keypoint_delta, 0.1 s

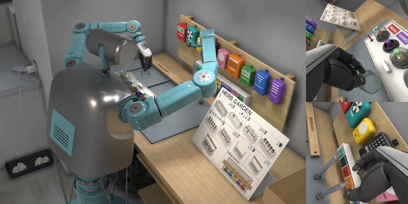R 275 936 1713, 0 100 0, 30 0 95, 45, tips 15 17 125, 23 77 125, 6 77 125. L -32 1008 1793, 0 100 0, -67 0 74, 1, tips 15 -40 124, 25 -60 126, 6 -52 124. Base. Camera 1193, 1 57 82, 100 -1 0

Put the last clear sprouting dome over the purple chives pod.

R500500500498500496501500504t500500500i500500500m500500500 L490476454505500496496499500t501491497i498509497m500501500
